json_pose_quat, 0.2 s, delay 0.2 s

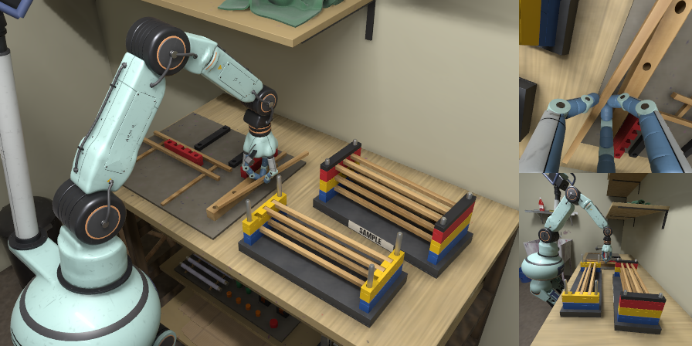R 459 -47 77, 0 0 -100, 13 99 0, 10, tips 0 -19 147, 11 6 145, -5 5 146. Base. Camera -426 -884 1033, 57 55 -61, 67 -74 -4
{"arm": {"position": [0.459, -0.047, 0.077], "rotation": [0.000, -0.066, -0.998, -0.001], "gripper": 0.010, "thumb": [0.000, -0.019, 0.147], "index": [0.011, 0.006, 0.145], "middle": [-0.005, 0.005, 0.146]}, "base": [0.000, 0.000, 0.000]}

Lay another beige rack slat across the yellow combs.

{"arm": {"position": [0.427, -0.067, 0.147], "rotation": [0.002, -0.146, -0.989, 0.001], "gripper": 0.000, "thumb": [0.000, -0.012, 0.144], "index": [0.012, 0.004, 0.145], "middle": [-0.004, -0.002, 0.143]}}
